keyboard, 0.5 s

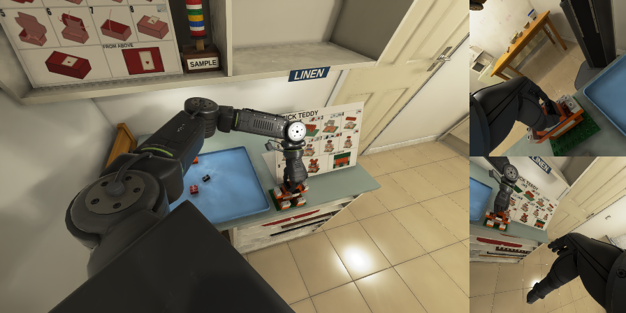R 380 246 -23, 0 100 0, 34 0 94, 81, tips 13 -10 103, 18 89 104, 3 90 105, -11 90 102, -24 88 86. L 196 505 303, 0 100 0, -22 0 97, 15, tips 13 -20 104, 13 -58 105, 6 -38 53, -8 -35 47, -18 -35 43. Base. Head 43 49. Camera 612, 0 75 66, 100 0 0

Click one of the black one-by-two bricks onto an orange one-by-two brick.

L> d1 r9 z3 thumb -3 33 12 index -5 -32 13
